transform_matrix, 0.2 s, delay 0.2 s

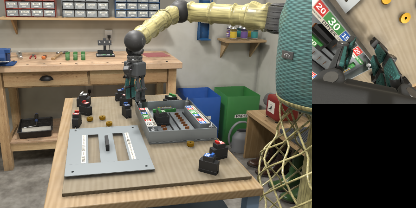R 703 -312 122, 0 1 -100, 51 -86 0, 48. Base. Camera 1054 1020 528, -30 -90 -31, -95 31 2
matrix: 0.858 0.514 0.000 0.703 0.514 -0.858 0.005 -0.312 0.003 -0.005 -1.000 0.122; gripper: 0.048
base: 0.000 0.000 0.000

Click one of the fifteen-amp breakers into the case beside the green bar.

matrix: 0.988 0.152 0.004 0.740 0.152 -0.988 0.005 -0.355 0.005 -0.005 -1.000 0.115
